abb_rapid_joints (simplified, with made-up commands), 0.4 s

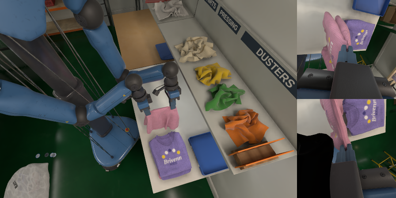R joints -55 20 103 -16 -113 -4, 402 149 303, 30 -1 -95, 74 -63 24, 5. L joints 15 7 120 18 -112 45, 490 261 299, 31 -21 -93, 72 -58 37, 4. Torso joints 834. Base. Camera 621 -104 1002, -33 40 -86, 80 60 -3
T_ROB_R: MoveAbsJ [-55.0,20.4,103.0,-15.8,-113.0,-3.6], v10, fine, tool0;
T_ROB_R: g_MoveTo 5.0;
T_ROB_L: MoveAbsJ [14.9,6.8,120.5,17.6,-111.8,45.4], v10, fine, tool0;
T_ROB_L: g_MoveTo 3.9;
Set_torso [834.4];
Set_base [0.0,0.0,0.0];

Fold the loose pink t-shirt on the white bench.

T_ROB_R: MoveAbsJ [-55.2,20.5,102.9,-15.9,-113.1,-3.6], v10, fine, tool0;
T_ROB_R: g_MoveTo 0.0;
T_ROB_L: MoveAbsJ [15.1,6.7,120.7,17.8,-111.7,45.3], v10, fine, tool0;
T_ROB_L: g_MoveTo 5.3;
